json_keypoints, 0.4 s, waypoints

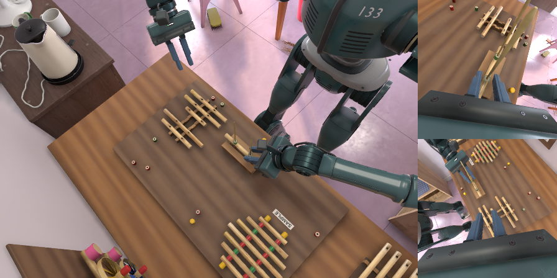R 428 -236 1115, 18 55 -82, 95 -31 0, 20. L 435 24 914, 17 -68 -72, -97 -25 0, 25. Base. Camera 679 217 1721, -21 -36 -91, -72 68 -10
{"right": {"points": [406.0, -301.9, 1212.9, 408.6, -230.0, 1114.8, 446.7, -242.6, 1114.8]}, "left": {"points": [414.0, 105.3, 999.9, 413.2, 18.5, 914.0, 456.6, 29.8, 914.0]}, "base": [0.0, 0.0, 0.000]}

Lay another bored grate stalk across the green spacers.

{"right": {"points": [411.0, -348.9, 1060.1, 402.3, -267.1, 970.5, 442.0, -272.6, 970.5]}, "left": {"points": [372.9, 223.5, 1073.4, 372.8, 142.4, 982.1, 415.8, 154.9, 981.9]}, "base": [-0.2, 0.0, 0.000]}
